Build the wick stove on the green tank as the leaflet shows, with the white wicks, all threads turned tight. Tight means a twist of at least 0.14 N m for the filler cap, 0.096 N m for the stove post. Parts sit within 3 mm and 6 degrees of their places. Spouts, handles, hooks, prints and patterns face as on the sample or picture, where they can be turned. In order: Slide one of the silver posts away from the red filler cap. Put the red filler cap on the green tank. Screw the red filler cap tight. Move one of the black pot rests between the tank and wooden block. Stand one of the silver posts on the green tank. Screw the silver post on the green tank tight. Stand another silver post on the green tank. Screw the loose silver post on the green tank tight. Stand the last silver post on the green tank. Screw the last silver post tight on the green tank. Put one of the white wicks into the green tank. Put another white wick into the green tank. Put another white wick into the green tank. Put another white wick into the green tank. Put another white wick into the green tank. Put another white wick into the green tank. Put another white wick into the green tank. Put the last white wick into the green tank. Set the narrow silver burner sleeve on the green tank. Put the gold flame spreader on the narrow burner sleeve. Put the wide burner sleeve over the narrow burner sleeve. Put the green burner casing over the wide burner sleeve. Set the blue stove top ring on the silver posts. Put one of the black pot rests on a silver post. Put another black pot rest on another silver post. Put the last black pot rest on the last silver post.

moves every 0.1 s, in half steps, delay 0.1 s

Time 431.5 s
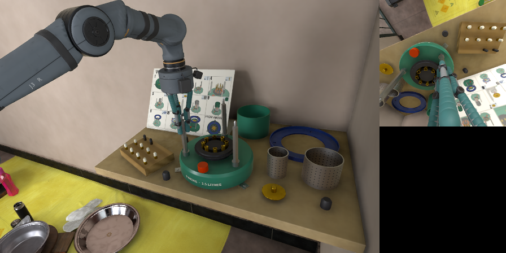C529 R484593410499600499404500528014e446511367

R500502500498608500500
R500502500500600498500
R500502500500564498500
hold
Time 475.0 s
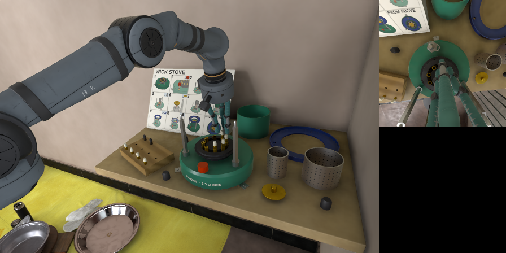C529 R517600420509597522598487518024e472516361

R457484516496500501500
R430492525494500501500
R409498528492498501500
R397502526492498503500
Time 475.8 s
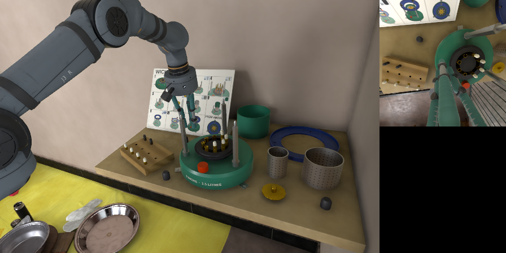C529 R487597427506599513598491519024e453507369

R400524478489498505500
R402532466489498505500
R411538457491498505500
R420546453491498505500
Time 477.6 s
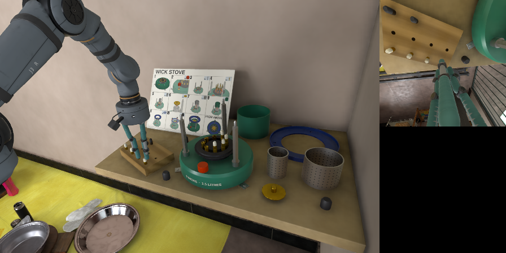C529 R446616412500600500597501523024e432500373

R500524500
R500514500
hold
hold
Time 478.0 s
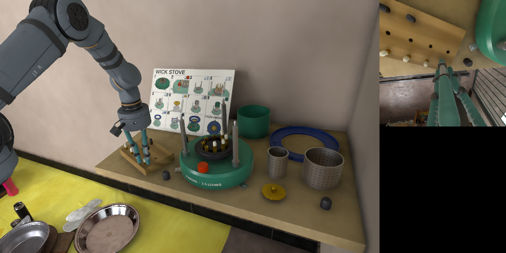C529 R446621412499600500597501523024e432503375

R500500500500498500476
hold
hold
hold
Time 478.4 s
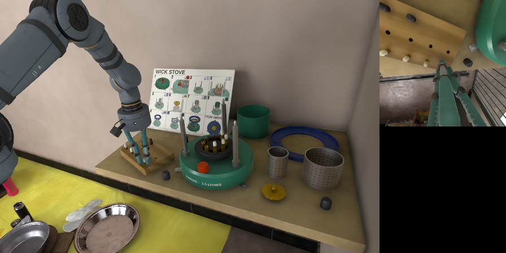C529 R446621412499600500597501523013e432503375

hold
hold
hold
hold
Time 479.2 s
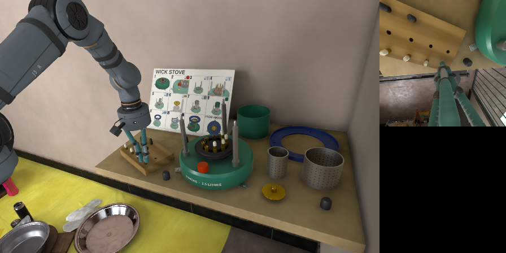C529 R446619412499600500597501523010e432502374

R505462495500502500500
R523464483500504502500
R543464468498508502500
R563462454497512504500
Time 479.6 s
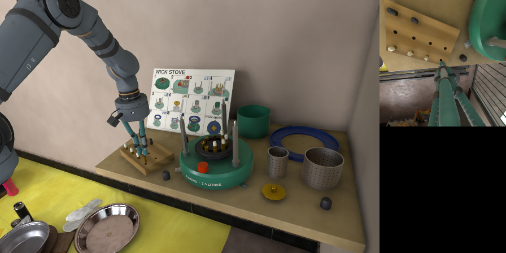C529 R447611411499600500597500522010e432496370

R576460448497514504500
R585460451498516502500
R591460458498518500500
R597462473498518500500
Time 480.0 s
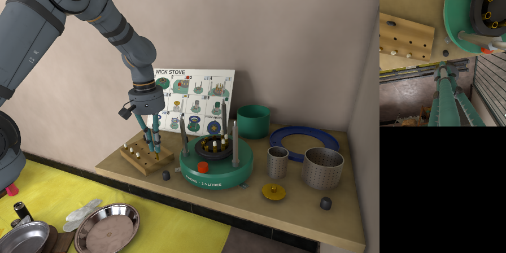C529 R463602400497600499599503512010e442490362

R601468488500518498500
R602476508500518498500
R597486525501518496500
R590498539501514496500
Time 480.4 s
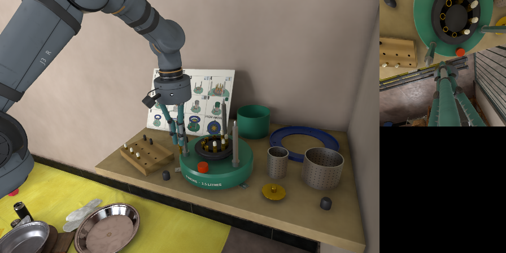C529 R487594398498600499600502497010e457495358

R577506543503512496500
R554508536503508496500
R533506523502504498500
R514502512
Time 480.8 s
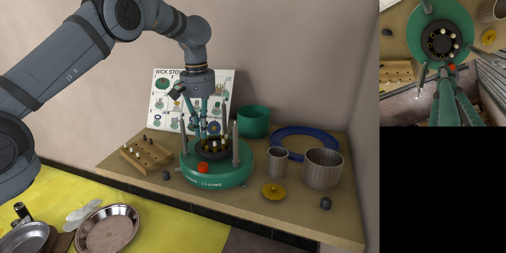C529 R500596404499600499599501489010e465506361

hold
hold
hold
hold
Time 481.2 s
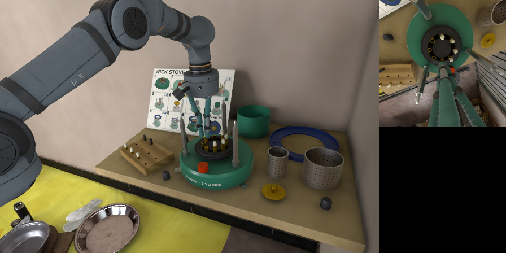C529 R502596406499600500599501489010e466508361

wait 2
R500506500
R500514500500500498500
R500520500
R500520500
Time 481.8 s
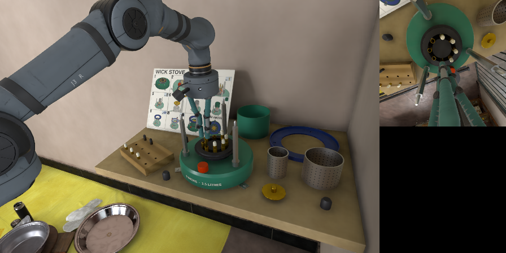C529 R502598406500600500599500489010e466509362

R500524500
R500530500
R500532500
R500528500
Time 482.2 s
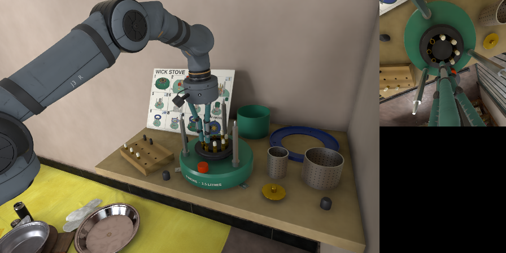C529 R502602406500600500599500489010e466510362

R500520500
hold
hold
R500510500500500502510
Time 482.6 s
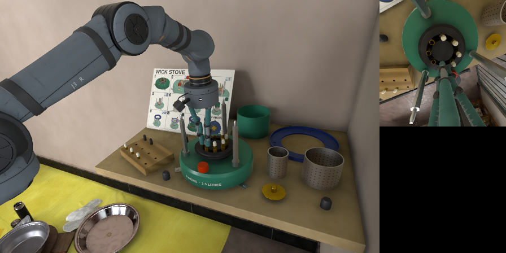C529 R502604406501600500599499489010e466511363

R500510500500500502509
hold
hold
R500500500
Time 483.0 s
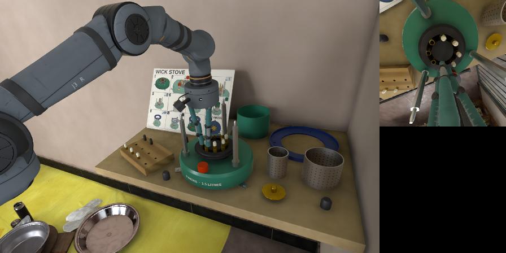C529 R502604406500600501599500489017e466511362

R500482500
R500466498498500500505
R497460494
R482468481498498500500
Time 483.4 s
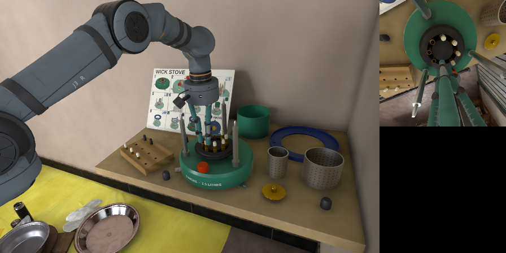C529 R502601406500600500599500489019e466510362

R464478465496494501500
R444486454495488503500
R422492451495484503500
R408502463496484501500
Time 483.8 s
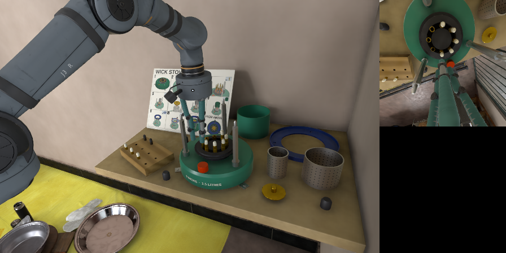C529 R495595399499600498600501493024e461499358

R401512482496484501500
R400520506496482501500e437486520
R405526529498484502500
R409532546502486500500
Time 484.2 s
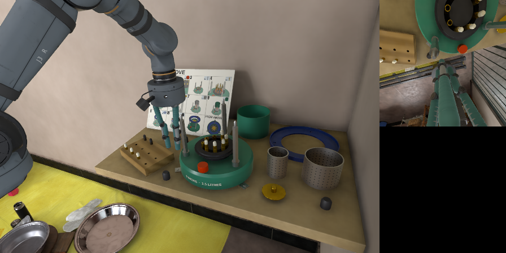C529 R472598396499600496600501508024e445490360

R416536555502488500500
R419538560502490500500
R421540564504490501500
R423540562504492499500
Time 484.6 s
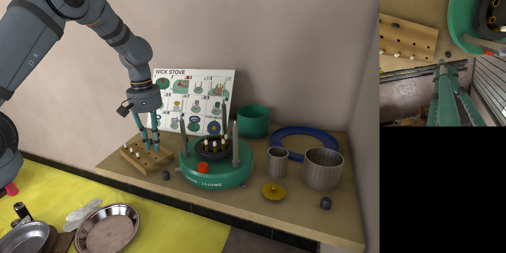C529 R456605407499600497599501515024e437494367

R427540559504492499500
R437536548502492500500
R453528532
R473516519502498500500
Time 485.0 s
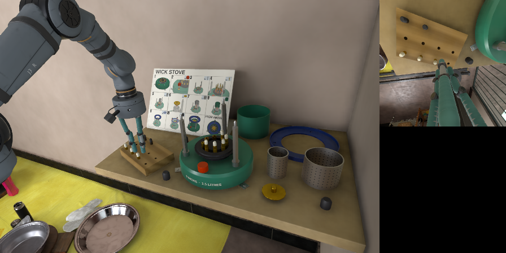C529 R441613419500600498598500522024e427502376

hold
hold
hold
hold
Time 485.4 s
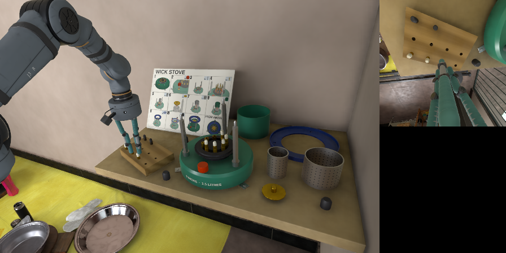C529 R437615421500600499597500522024e425504377

R500500500
hold
hold
R500512500
R500524500500498500500
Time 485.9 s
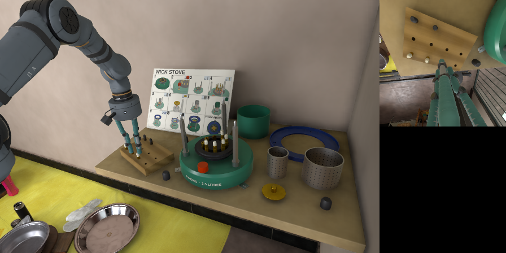C529 R437615421500600499597500522024e425504377

R500528500
R500524500
R500514500
R500506500
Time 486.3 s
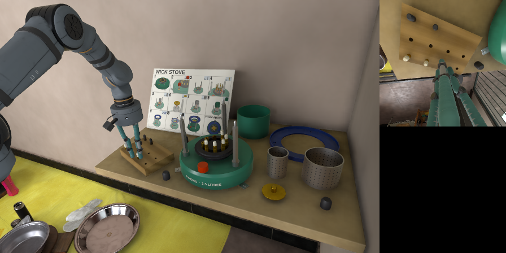C529 R437621421500600499597500523024e426507379

hold
R500500500502500500476
hold
hold
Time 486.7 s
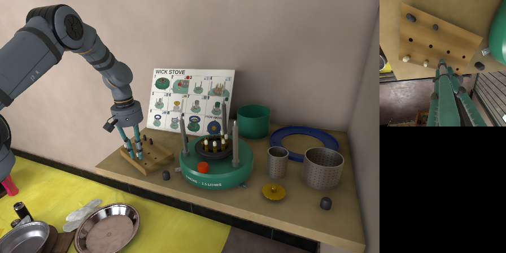C529 R437621421500600500597500523021e426508379

hold
hold
hold
hold
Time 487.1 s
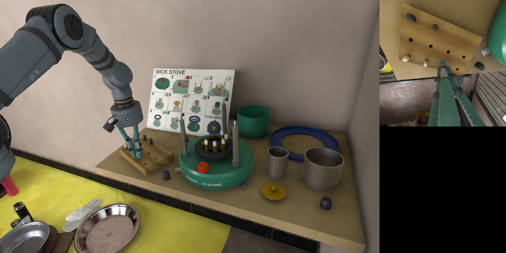C529 R437621421500600500597500523011e426508379

hold
R500496500
R500480500
R500460500
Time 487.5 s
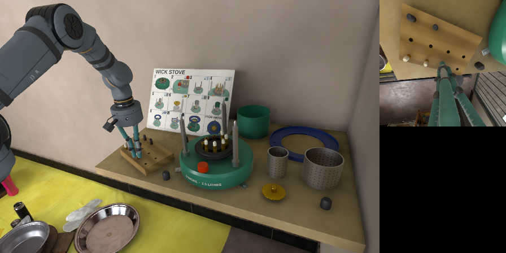C529 R437620421500600500597500523010e426507379

R504442501
R509432505
R530426516504496499500
R551424525507492495500
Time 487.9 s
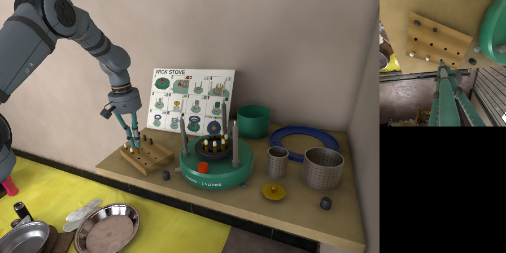C529 R439607422500600501597500524010e426501375

R571428528509492495500
R583438528509490493500
R596450523509488493500
R601456518507488495500
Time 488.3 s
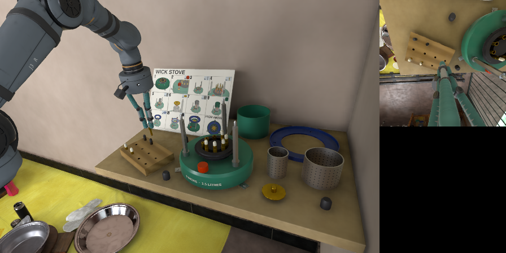C529 R457592428505600508595493532010e435497371

R604464506505488497500
R606470494503486496500
R606478480500486498500
R601488467496486499500
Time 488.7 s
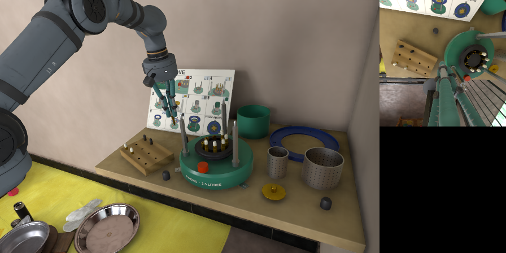C529 R480585427506599510591491541010e449502368

R593504452492486503500
R583516443489486505500
R560532448489486505500
R538542459489488505500
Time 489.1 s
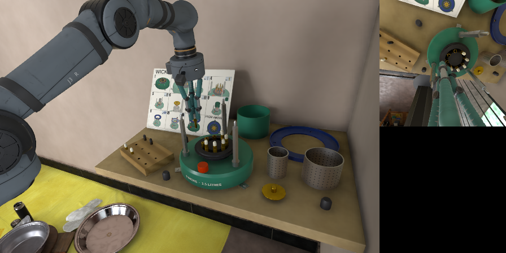C529 R496587417502600505587496549010e460508365

R515546478492490503500
R505542493494494501500
R500524500498496500500
R500508500
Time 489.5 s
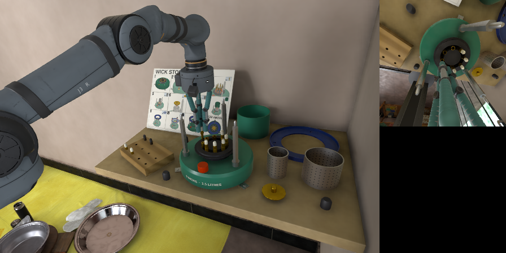C529 R499596413499600499584501555010e465516366

hold
hold
hold
hold
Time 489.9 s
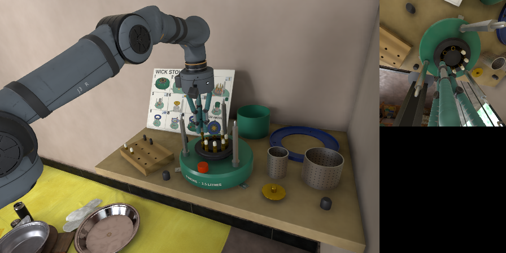C529 R499596413500600500583500555010e465516365

hold
R500504500
R500510500
R500518500
R502520500
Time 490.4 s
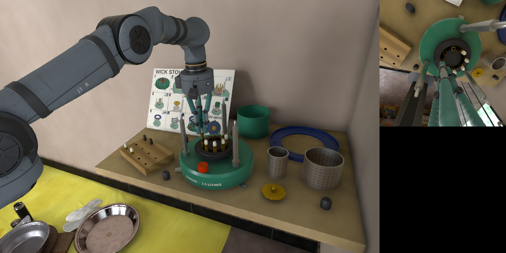C529 R499597413500600500583500555010e465516366

R500524500
R500528500
R500532502
R500530502
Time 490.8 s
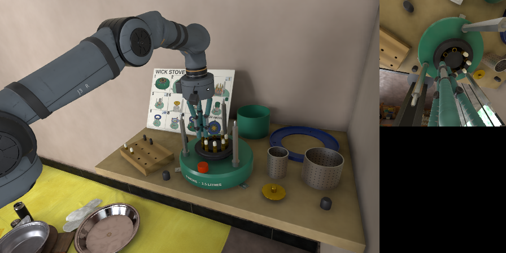C529 R499602413500600500583500555010e466518366

R500520500
R500510500
hold
hold
